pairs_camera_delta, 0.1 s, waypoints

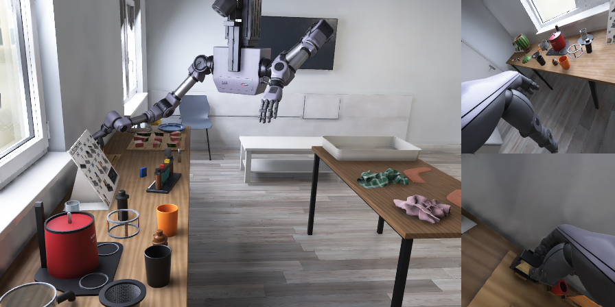R -755 -1 2266, -3 96 28, -99 1 -12, 14, tips 15 29 124, 21 58 126, 5 59 125, -11 40 65, -27 38 58. L 158 -157 1760, -3 96 28, 42 -24 88, 96, tips 15 12 123, 26 -105 124, 5 -106 125, -16 -106 122, -40 -102 103. Base. Camera 743, 3 -96 -28

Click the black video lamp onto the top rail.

R: position x=+1 y=-17 z=-5 rotation rx=-0.1 ry=-0.6 rz=+0.3 grip=-14 thumb thumb_x=+7 thumb_y=+49 thumb_z=-29 index index_x=-2 index_y=-27 index_z=-14 middle middle_x=+0 middle_y=-22 middle_z=-14 ring ring_x=+0 ring_y=+0 ring_z=-4 little little_x=+0 little_y=+0 little_z=-4 | L: position x=+0 y=+1 z=+0 | base forward=+0 left=+0 turn_left=+0.0
